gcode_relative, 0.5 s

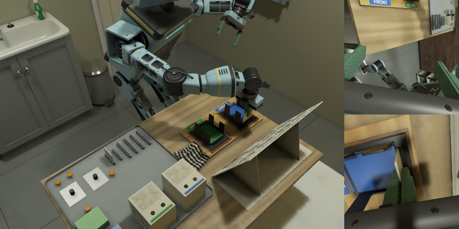R 663 -142 79, 2 10 -99, 96 -27 -1, 2. L 410 100 265, 0 -74 -68, -52 -58 63, 110. Base. Camera 971 -1123 1029, -43 58 -69, 82 57 -4

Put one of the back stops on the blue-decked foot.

T1 G91 G1 X-2.4 Y2.4 Z-4.5 A-3.4 B0.7 C0.0 S0.3
